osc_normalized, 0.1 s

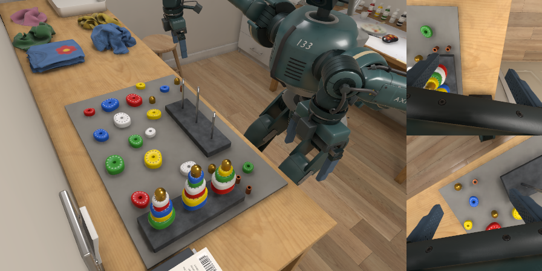R 402 -265 212, -16 0 -99, 5 100 -1, 110. L 312 369 239, 0 0 -100, 0 100 0, 110. Base. Camera 716 672 700, -31 -65 -69, -93 37 6

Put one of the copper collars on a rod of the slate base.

[-0.009, 0.003, -0.137, 0.001, 0.065, -0.001, -0.27, 0.000, 0.000, 0.000, 0.000, 0.000, 0.000, -1.00, 0.000, 0.000, 0.000]
